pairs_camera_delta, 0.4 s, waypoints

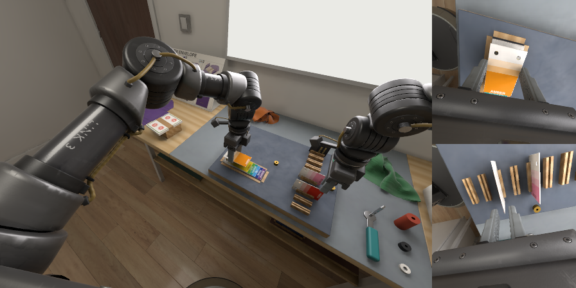R 338 130 508, 0 72 69, 55 -57 60, 18. L 75 40 653, 0 72 69, 55 -57 60, 57. Base. Camera 1351, 0 -72 -69

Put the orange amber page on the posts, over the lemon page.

R: position x=+0 y=+23 z=+22 | L: position x=+0 y=+10 z=+10 grip=-4 | base forward=+0 left=+0 turn_left=+0.0
